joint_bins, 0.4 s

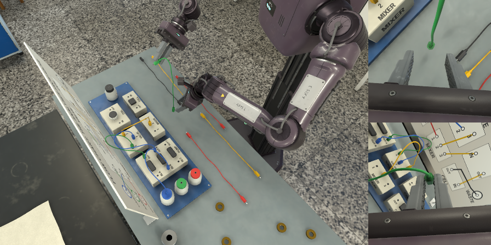R joints 69 58 -84 125 -22 -34 30, 534 -42 351, 70 51 -50, 64 -16 75, 12. L joints 45 34 -84 101 -31 -47 87, 467 3 103, 46 -28 -84, -52 -85 0, 46. Torso joints 920. Base. Camera 646 650 1046, -15 -50 -85, -96 28 1

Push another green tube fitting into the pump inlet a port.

128 128 128 128 128 128 128 1 128 128 128 128 128 128 128 106 128 128 128 128
